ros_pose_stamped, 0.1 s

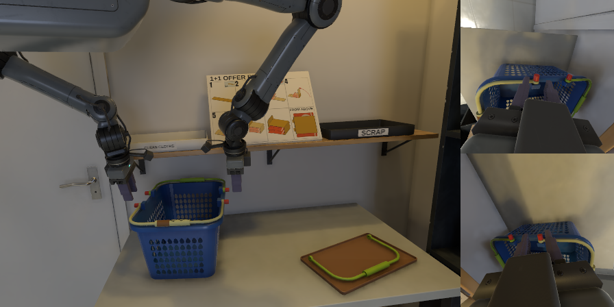R 202 -427 1079, 30 -16 -94, -83 44 -34, 32. L 357 -114 1063, 31 -15 -94, 84 -41 34, 32. Base. Camera -545 -73 1372, 89 -40 -23, -42 -91 -5
right_pose: {position: {x: 0.2021, y: -0.4274, z: 1.0790}, orientation: {x: -0.508, y: 0.844, z: -0.146, w: 0.087}}
right_gripper: {position: 0.0323}
left_pose: {position: {x: 0.3575, y: -0.1143, z: 1.0626}, orientation: {x: 0.835, y: 0.522, z: 0.092, w: 0.148}}
left_gripper: {position: 0.0323}
base: {forward: 0.0000, left: 0.0000, turn_left: 0.000}

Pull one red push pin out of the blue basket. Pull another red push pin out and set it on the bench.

right_pose: {position: {x: 0.2152, y: -0.4086, z: 1.0655}, orientation: {x: -0.522, y: 0.835, z: -0.149, w: 0.092}}
left_pose: {position: {x: 0.3574, y: -0.1140, z: 1.0625}, orientation: {x: 0.835, y: 0.522, z: 0.093, w: 0.148}}
base: {forward: 0.0000, left: -0.0001, turn_left: 0.000}
